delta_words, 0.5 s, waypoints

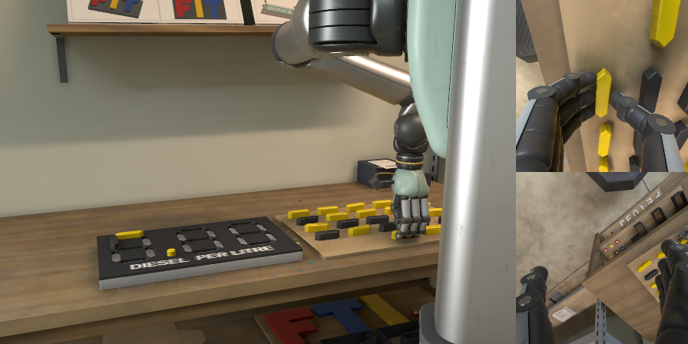R 588 148 951, 0 100 0, -96 0 29, 126, tips 0 -75 145, 23 74 147, 0 74 147, -23 74 147. L 335 393 1091, -1 100 0, -22 -1 98, 13, tips 0 17 145, 23 -14 147, 0 -14 147, -23 -14 147. Base. Camera 425, 0 23 97, 100 1 0

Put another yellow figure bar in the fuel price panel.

R right 0 L left 2 up 17 tipaway 0 close 13t500491495i500506498m500505498r500505498 B500500500
